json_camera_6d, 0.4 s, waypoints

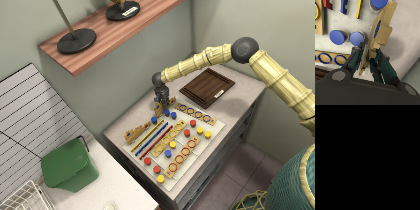R 47 -8 1343, 16 61 77, -71 -47 53, 26. Base. Camera 1123, -16 -61 -77
{"arm": {"position": [0.047, -0.008, 1.343], "rotation": [-0.688, 0.633, -0.355, -0.707, -0.474, 0.525], "gripper": 0.026}, "base": [0.000, 0.000, 0.000]}

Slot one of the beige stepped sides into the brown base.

{"arm": {"position": [0.047, -0.008, 1.342], "rotation": [-0.682, 0.637, -0.360, -0.713, -0.468, 0.522], "gripper": 0.009}, "base": [0.000, 0.000, 0.000]}
